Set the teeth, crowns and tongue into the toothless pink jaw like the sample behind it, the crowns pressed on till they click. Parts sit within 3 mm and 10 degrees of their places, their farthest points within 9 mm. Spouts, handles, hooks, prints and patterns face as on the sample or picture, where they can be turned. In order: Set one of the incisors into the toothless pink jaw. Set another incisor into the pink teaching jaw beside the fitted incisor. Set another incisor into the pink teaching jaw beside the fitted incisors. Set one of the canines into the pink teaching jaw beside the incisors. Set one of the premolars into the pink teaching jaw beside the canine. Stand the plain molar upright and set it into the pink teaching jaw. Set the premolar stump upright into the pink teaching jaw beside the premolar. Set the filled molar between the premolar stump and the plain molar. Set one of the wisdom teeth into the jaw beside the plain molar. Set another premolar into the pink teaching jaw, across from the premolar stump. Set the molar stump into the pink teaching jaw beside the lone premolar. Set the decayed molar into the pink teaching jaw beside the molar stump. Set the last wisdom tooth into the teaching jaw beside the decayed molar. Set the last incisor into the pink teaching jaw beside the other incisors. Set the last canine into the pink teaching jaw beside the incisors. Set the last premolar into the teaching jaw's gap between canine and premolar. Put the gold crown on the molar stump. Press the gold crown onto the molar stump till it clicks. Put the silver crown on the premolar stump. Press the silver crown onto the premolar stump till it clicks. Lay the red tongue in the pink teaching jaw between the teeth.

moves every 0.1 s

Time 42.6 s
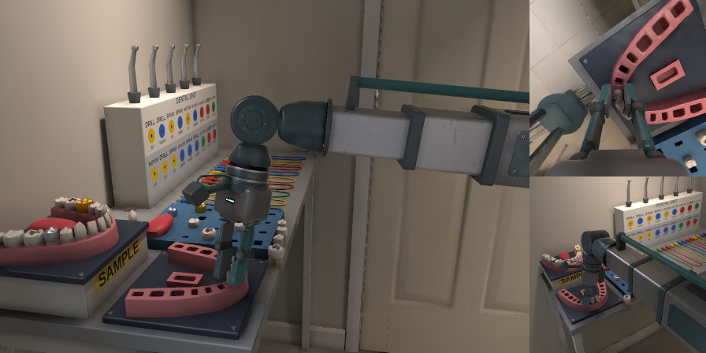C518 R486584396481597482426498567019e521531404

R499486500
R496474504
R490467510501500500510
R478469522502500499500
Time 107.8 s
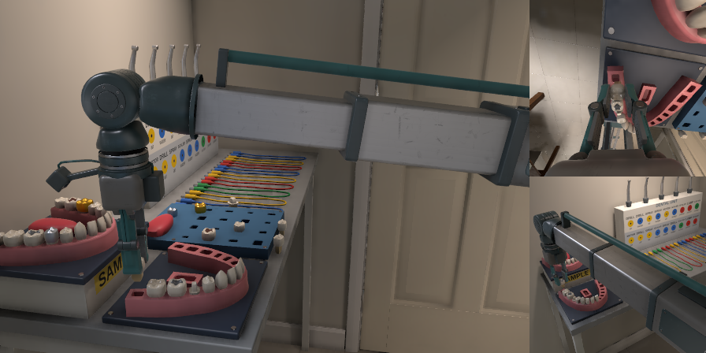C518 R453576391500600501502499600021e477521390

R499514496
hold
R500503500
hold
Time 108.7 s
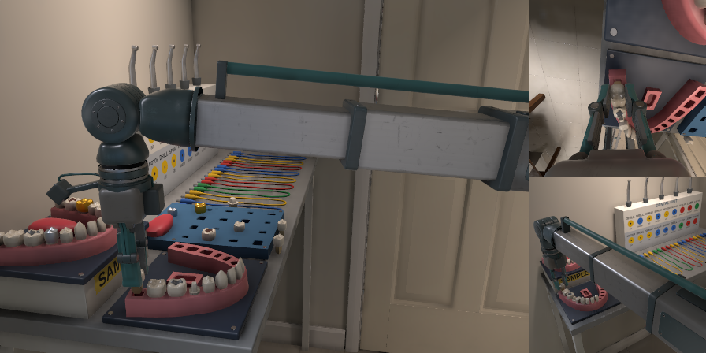C518 R452580390500600500502500600021e477525390

R500516500
R500518500
R500518500
R500515500
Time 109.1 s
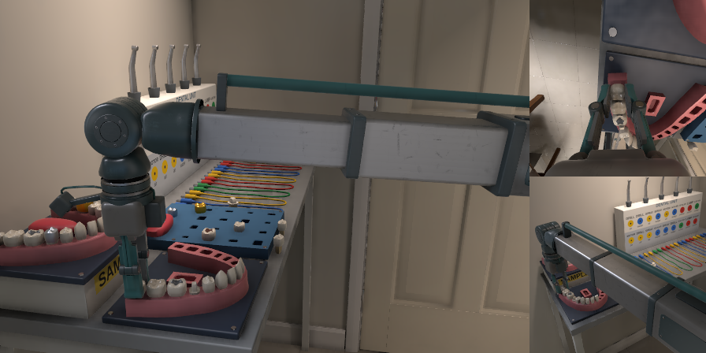C518 R453584390500600500502500600021e477529390

hold
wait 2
R500504500
R500502500500500499510
R500501500500500499508
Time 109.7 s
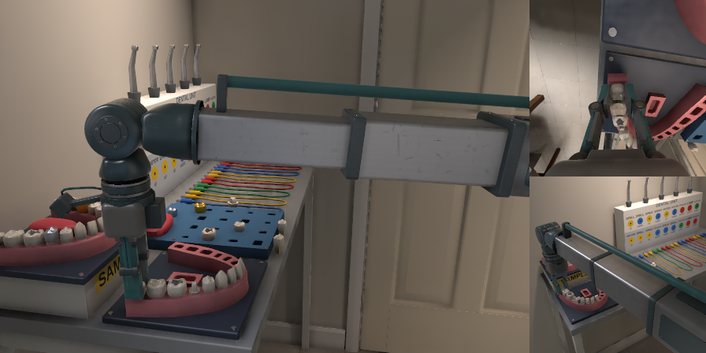C518 R453584390500600500502500600020e477530390

hold
hold
R500499500
hold
hold
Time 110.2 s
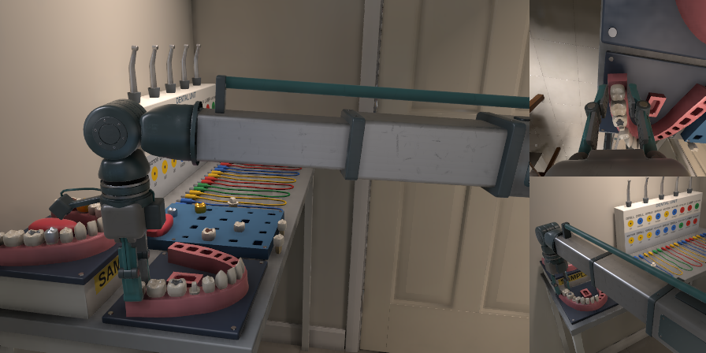C518 R453585390501600500502500600029e477530390

R500493500
R501486501
R505478504500501500500
R511476510500502500505
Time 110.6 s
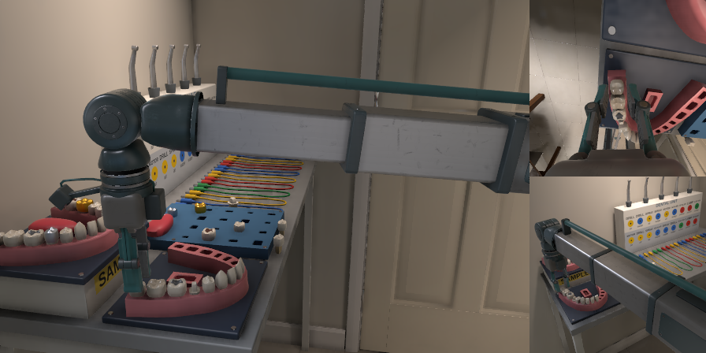C518 R453580391501600500502500600029e477527390

R523481522500504500500
R536489535500507500500
R548496547500511500500
R557499555500515501500
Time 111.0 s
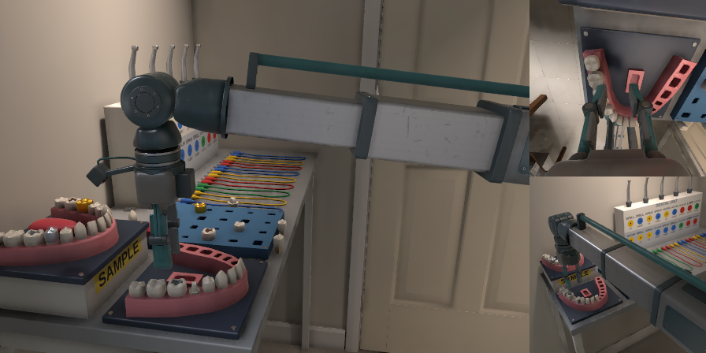C518 R464576401501600500511500599034e486523398

R562500559500517501500
R564500561500518500500
R564500561500518500500
R563500561500518500500
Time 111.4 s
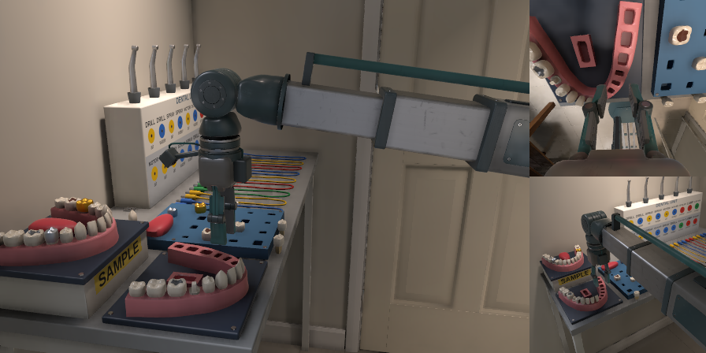C518 R485577420500600499530501596033e506523414

R561500559501517500500
R557501554501515500500
R547508544501511499500
R535515533500508499500
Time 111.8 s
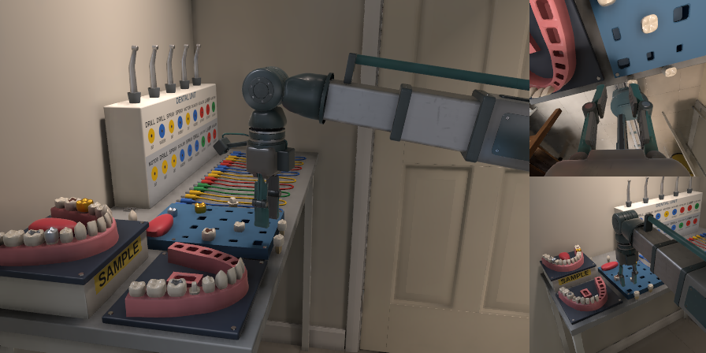C518 R502578436500600500544500590034e525524428

R521521520
R510521510
R504516504
R501509501
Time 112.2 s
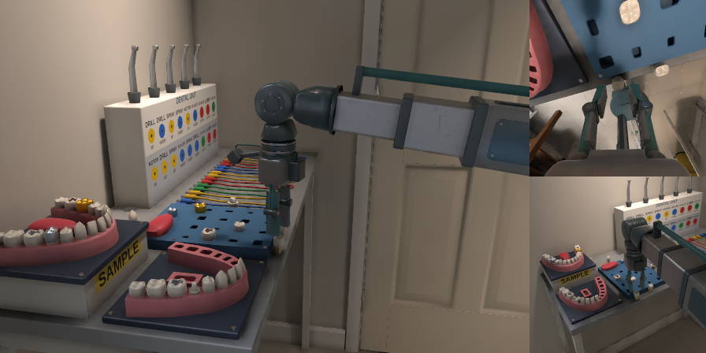C518 R506584440500600500547500588034e529529432

hold
hold
hold
R500506500
R500512500
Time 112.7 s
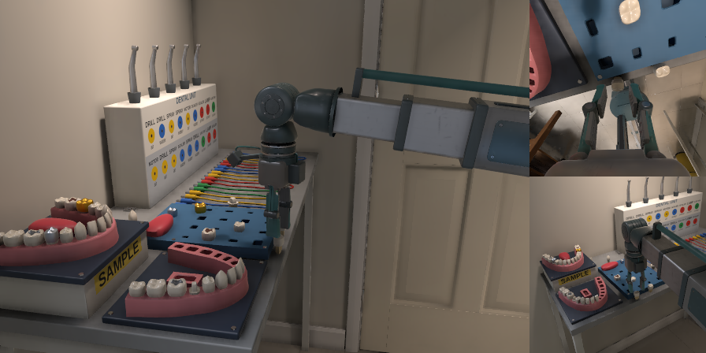C518 R506585440500600500547500589034e529530432

R500516500
R500515500
R500510500
hold
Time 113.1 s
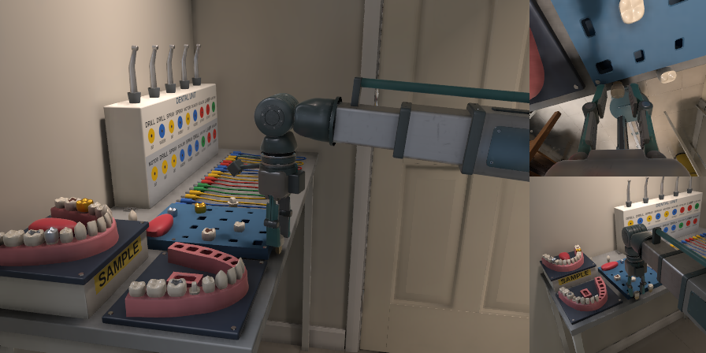C518 R506589440500600500547500589034e529534432

hold
R500501500500500500486
hold
hold
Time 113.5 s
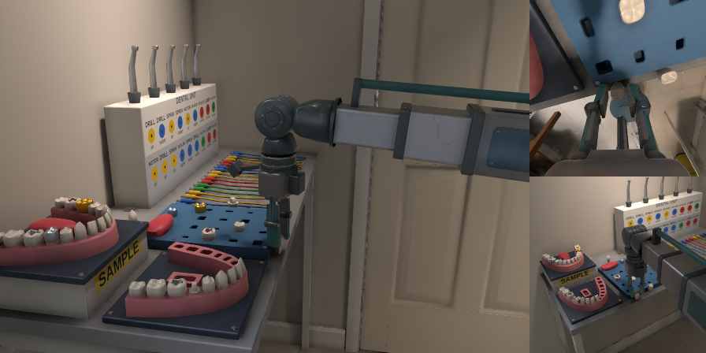C518 R506589440500600500547500589024e529534432

hold
hold
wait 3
R500493499
R499485499
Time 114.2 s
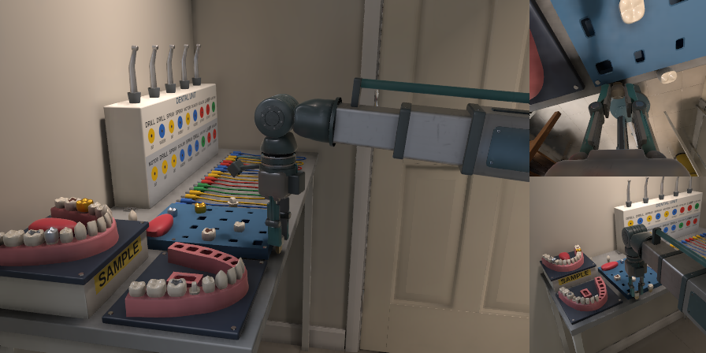C518 R506589440500600500546500589020e529534432

R495471496500501500500
R488461491500502500500
R474459480500504500500
R460465469500504500500
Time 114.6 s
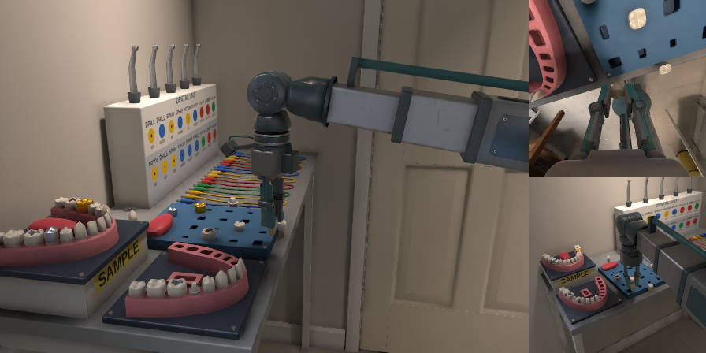C518 R502577436500600500549500587020e526525430

R448478460500505500500
R443489455500505500500
R447500459500505500500
R457507466
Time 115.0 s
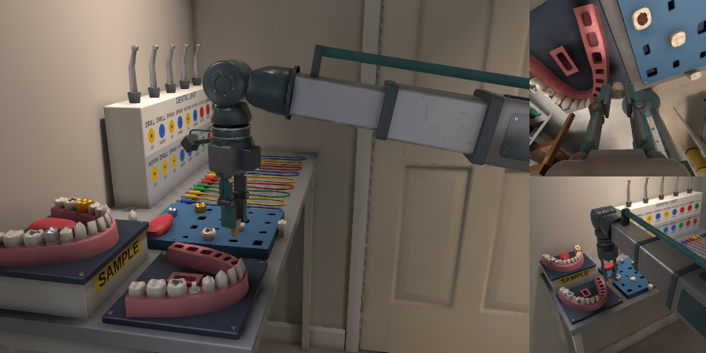C518 R484574424501600500553500585020e510520420

R472513478
R486515488
R495512495
hold
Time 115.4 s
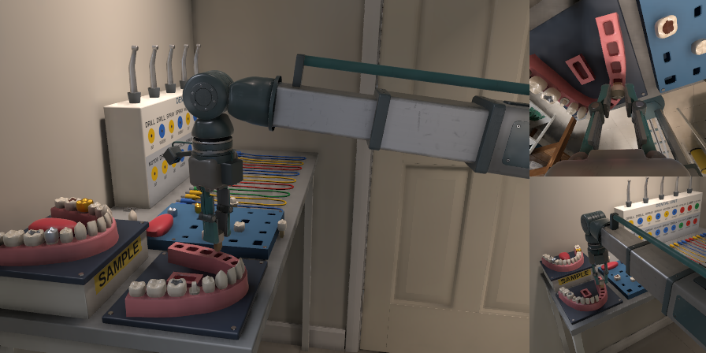C518 R479578419500600500554500584020e503524415

hold
hold
hold
R500503500
R500507500500500501490
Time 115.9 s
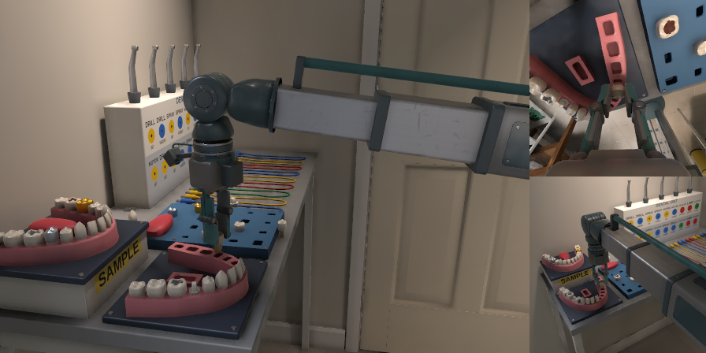C518 R479578419500600500554500584020e503524415

R500513500
R500517500
R500518500
R500517500
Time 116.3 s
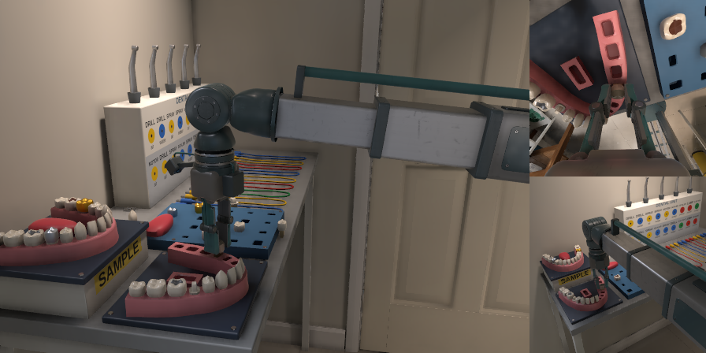C518 R479583419499600500554500584019e504528415

R499514500
hold
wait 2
R500504500
R500502500501500499510
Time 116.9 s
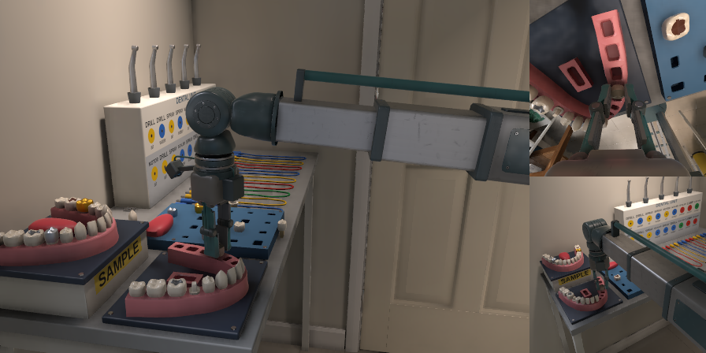C518 R479584419499600500554500584019e504530415

R500501500501500499508
hold
R500501500500500500500
hold
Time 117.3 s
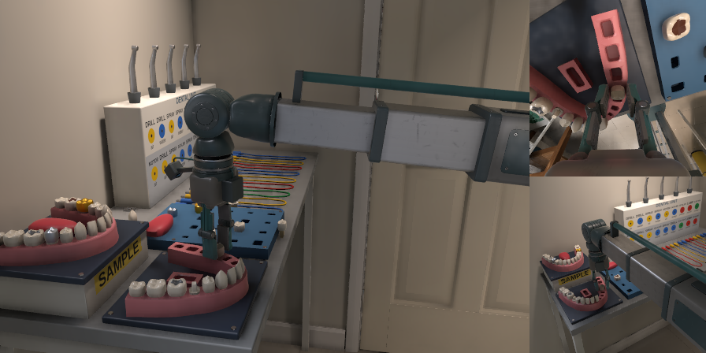C518 R479584419500600501554499584028e504530415

hold
R500494500
R500487501
R500478504
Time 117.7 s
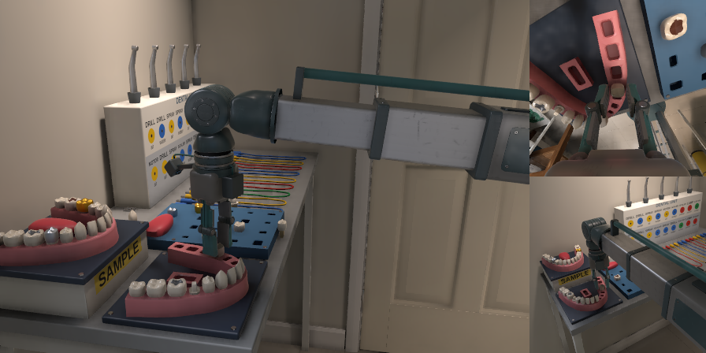C518 R479582419500600501554500584028e504528415

R500474511500501500500
R500479524500503500500
R500487540500505500500
R500495557500508500500
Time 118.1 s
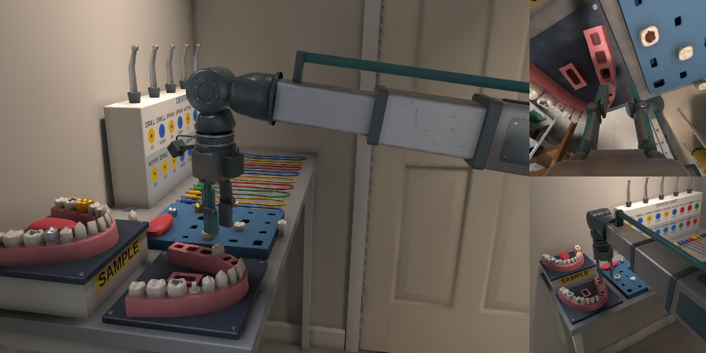C518 R479576427500600500557500582028e504523420

R500498570500511500500
R501500578500513500500
R501500582500514500500
R501500583500514500500
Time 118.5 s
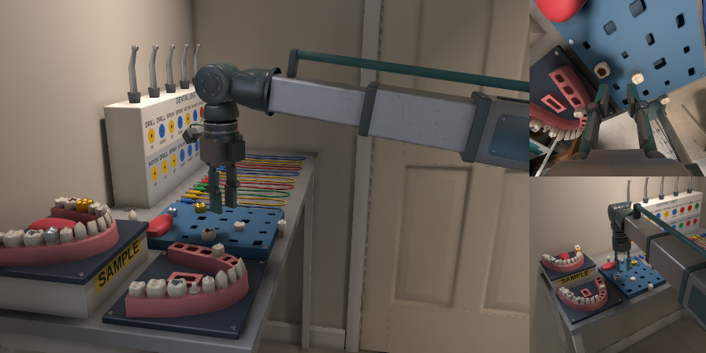C518 R480576451500600500567500574028e503522440

R501500583500515500500
R501500583500515500500
R501501582500515500500
R501501578500513500500
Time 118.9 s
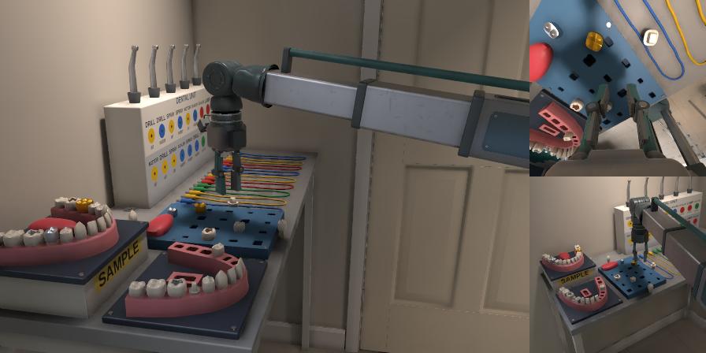C518 R481576477500600499579501562028e503522463

R501503570501511500500
R501511554501508500500
R501520538501506500500
R500524521
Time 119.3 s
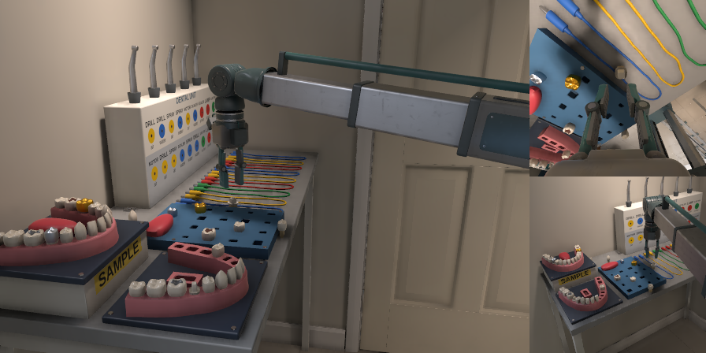C518 R481579494500600500584500555028e502524481

R500523510
R500516503
hold
hold
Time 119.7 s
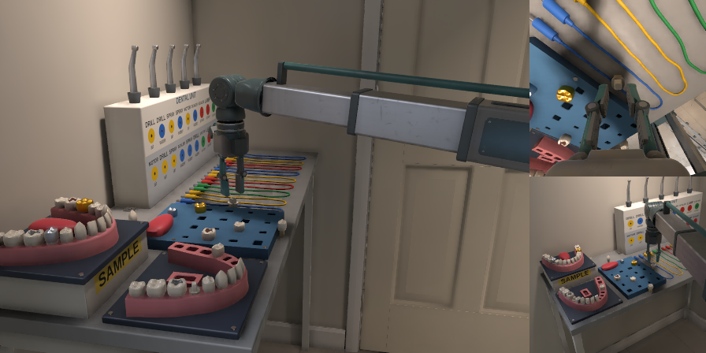C518 R481584496500600500584500554028e502529483

R500500500
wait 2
R500506500
R500512500
R500515500
R500514500
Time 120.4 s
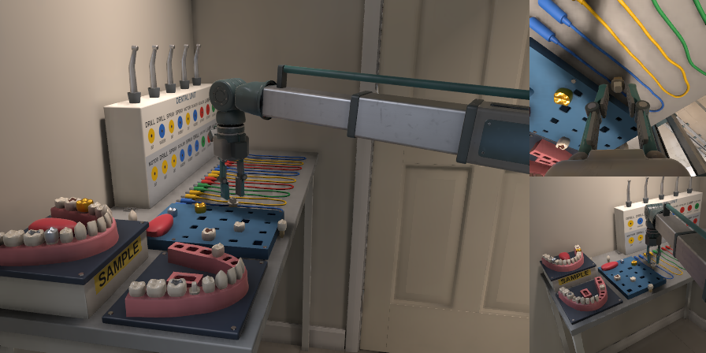C518 R481587496500600500584500554028e502532483

R500509500
R500505500
hold
R500501500500500500484
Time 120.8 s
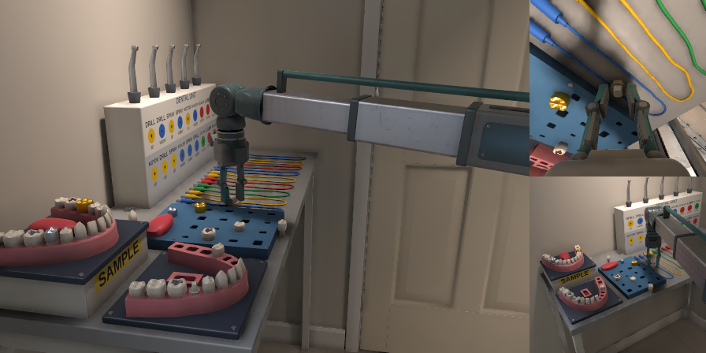C518 R481589496500600500584500554028e502534483

R500500500
hold
hold
hold
hold
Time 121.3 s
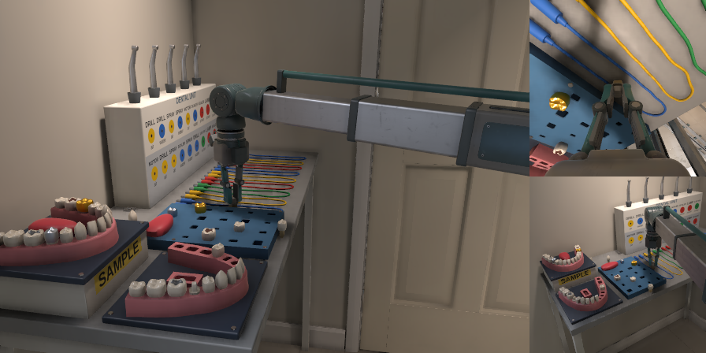C518 R481589496500600500584500554013e502534483

R500494500
R500487498
R499474491500498500500
R498464480500496500500
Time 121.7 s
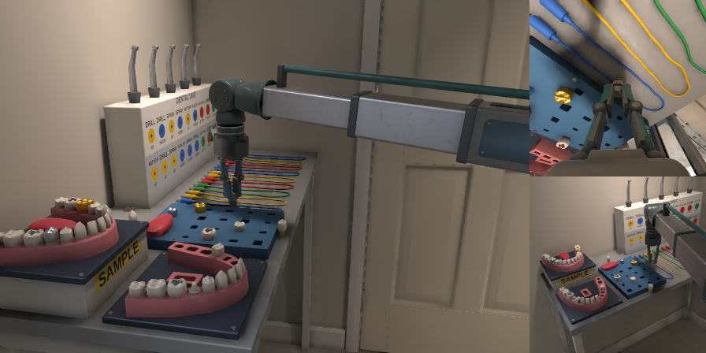C518 R481585495500600500584500555013e502531482

R497462461500492500500
R496465444500488500500
R495476430500484500500
R493485422500482500500
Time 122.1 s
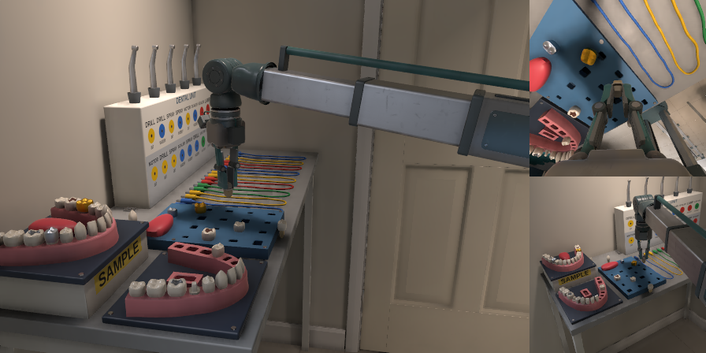C518 R479574478500600500576500565013e502521469

R493493419500481499500
R493497418500481500500
R493499418499481500500
R494500418499482500500
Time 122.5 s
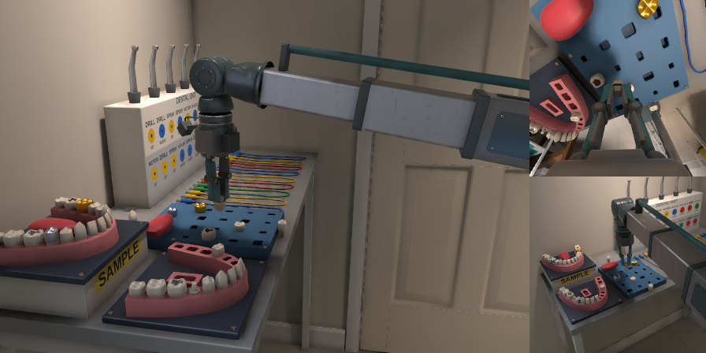C518 R477573452500600500561500579013e500520446

R494500420499483500500
R494501423500485500500
R495504434500488500500
R496508448
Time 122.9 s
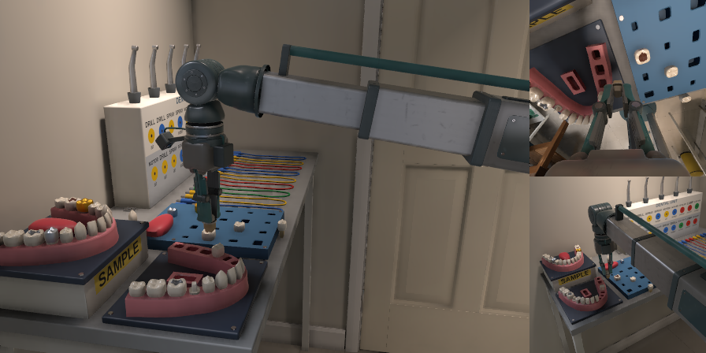C518 R474574429500600501548499588013e499520425

R497513467499496500500
R498515483
R499512494
R500507498
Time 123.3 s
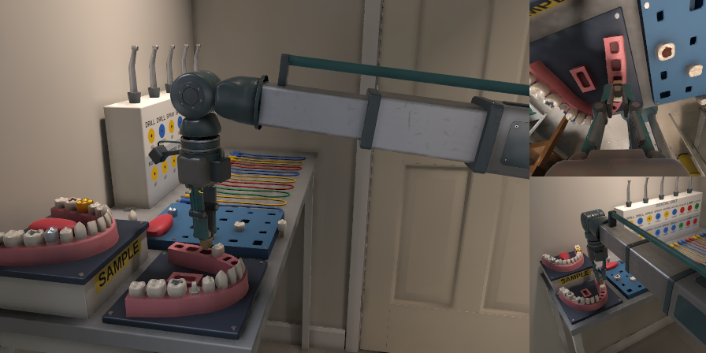C518 R474578423500600500546500589013e498524418

hold
hold
hold
R500504500
R500507500500500499494
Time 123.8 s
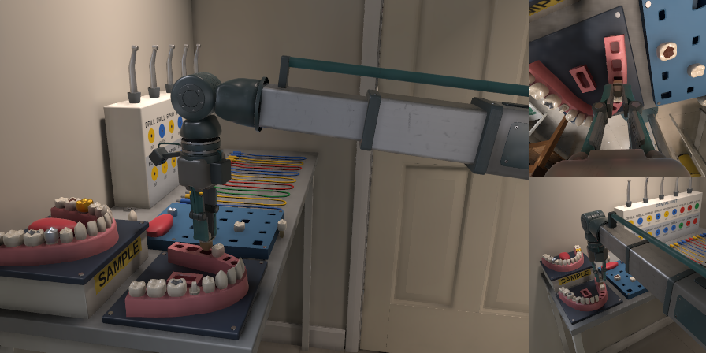C518 R474579422500600500546500589013e498524418

R500513500
R499516500
R500518500
R500517500
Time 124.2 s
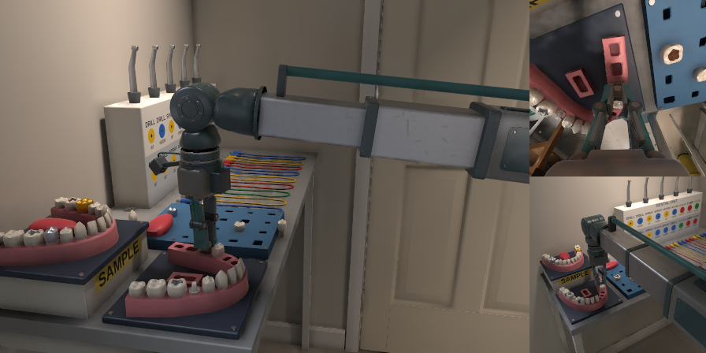C518 R474583423501600500546500589012e498528418

R500514500
hold
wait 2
R500504500
R500502500500500499510
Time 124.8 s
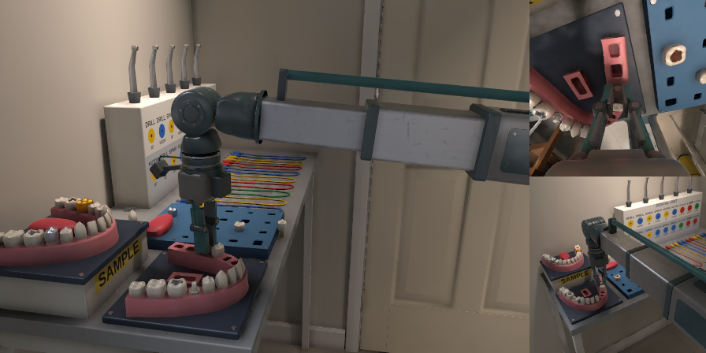C518 R474584423500600500546500589012e498530418

R500501500500500499508
hold
hold
hold
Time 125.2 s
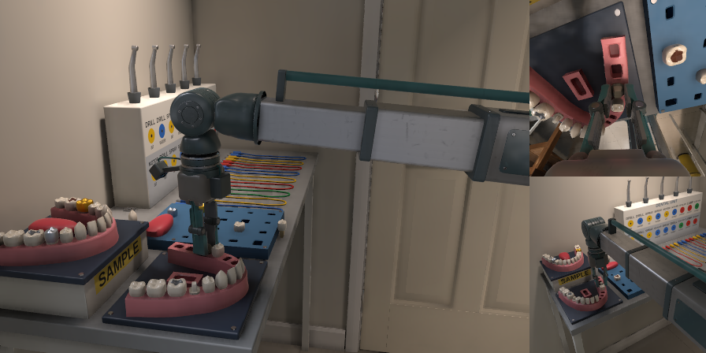C518 R474584423501600500546500589020e498530418

hold
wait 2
R500494500500501500500
R500488502500504500519
R499481509500516501500
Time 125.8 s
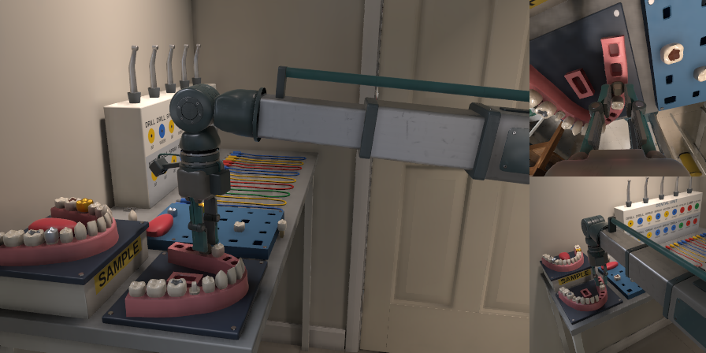C518 R474582423501600500547500588020e498528418

R498479518500530501500
R498484528500544501500
R497490534500554500500
R497496538500559500500
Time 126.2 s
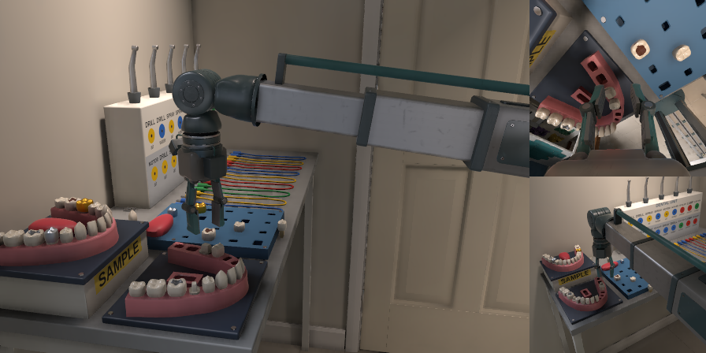C518 R473577431500600500582500558039e497524424

R497500539500561500500
R497506538500561500500
R497512534500557500500
R498517525501543500500
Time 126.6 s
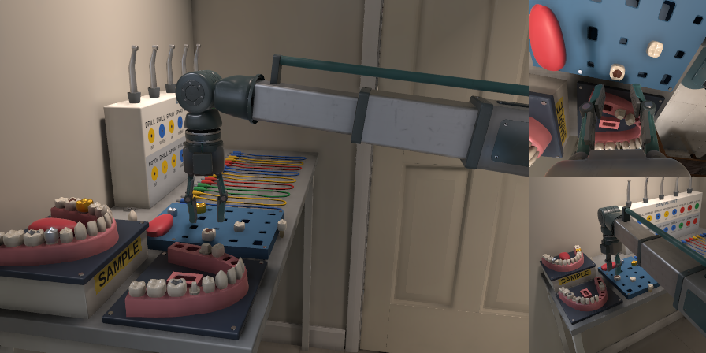C518 R472579443500600499600500497039e496525435

R499517515501528500500
R500513507
R500508503500506500500
hold
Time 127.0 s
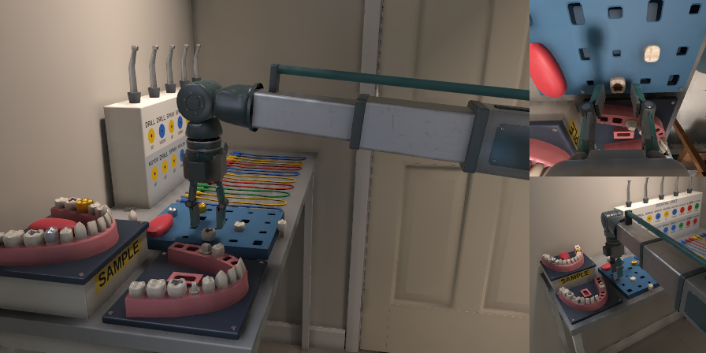C518 R472583445500600500598500479039e496528438

hold
hold
R500506500
R500512500
R500516500
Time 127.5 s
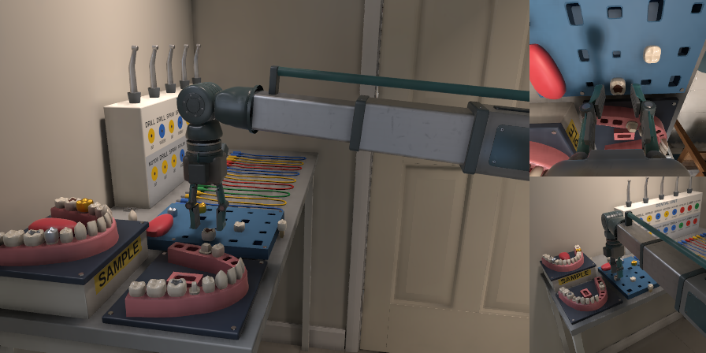C518 R472585446500600500598500479039e496530438

R500515500
R500510500
R500506500
hold
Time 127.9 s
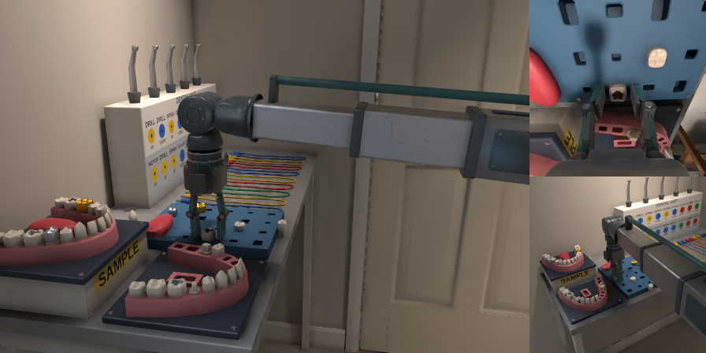C518 R472589446500600500598500479039e496533438

R500501500500500500485
hold
hold
hold
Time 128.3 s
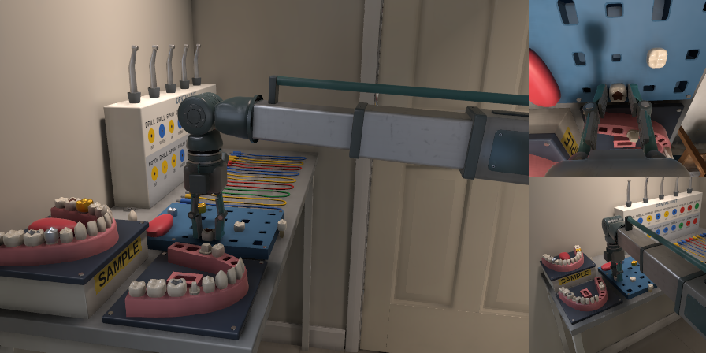C518 R472589446500600500598500479026e496533438

hold
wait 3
R500494500
R500487500
R500476500
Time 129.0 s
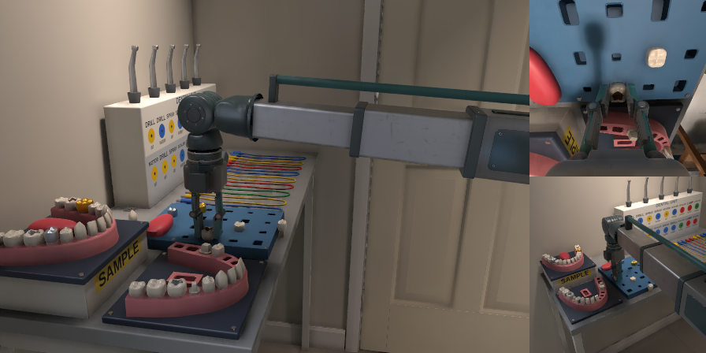C518 R472588446500600500598500479025e496532438

R500469499500496500500
R498467493500478500500
R496469485500456500500
R494476477500441500500
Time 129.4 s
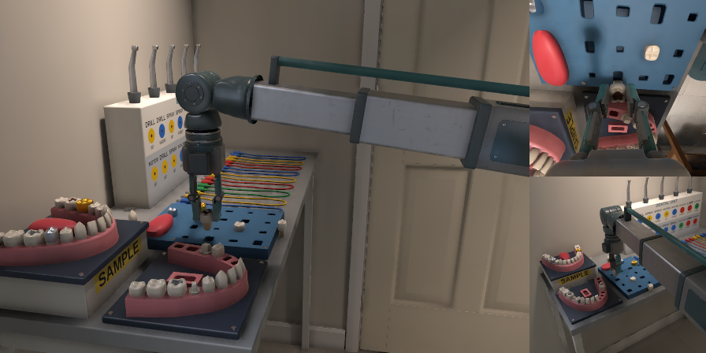C518 R472578444500600500600500497025e495524437

R493483471500436500500
R493491468500436500500
R492497466500437500500
R492503466500441500500
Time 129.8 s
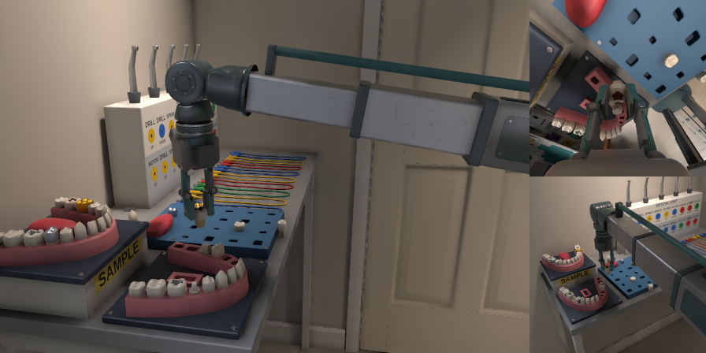C518 R469574435500600500579500561025e493520429

R492508468500448500500
R494513476500464500500
R497515486
R499512495500492500500
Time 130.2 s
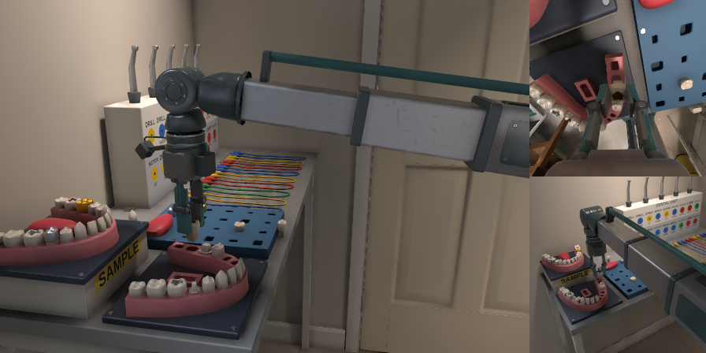C518 R467577426500600500543500590025e491523421

R500507499
hold
hold
hold
R500503500
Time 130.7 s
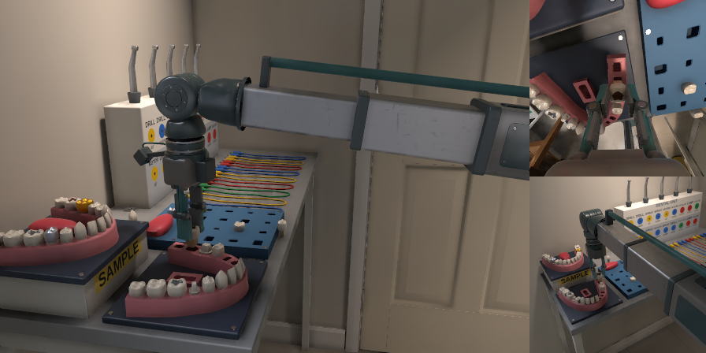C518 R467579426500600500541500591025e491525421

R500507500500501500490
R500513500
R499517500
R500518500
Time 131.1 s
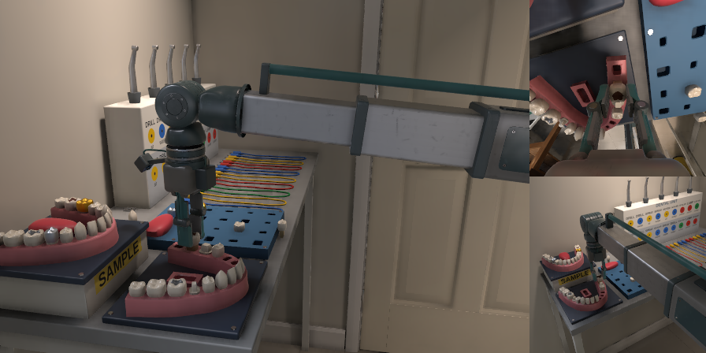C518 R467582426500600500542500591024e491527421

R500517500
R500514500
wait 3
R500505500
R500502500500500500510
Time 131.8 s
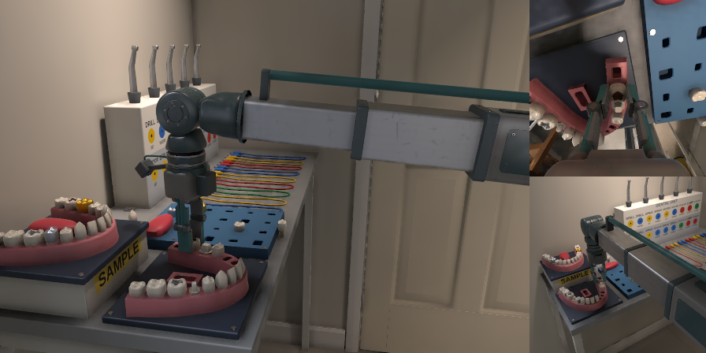C518 R467584426500600500542500591024e491530421

R500501500500500500509
hold
hold
hold
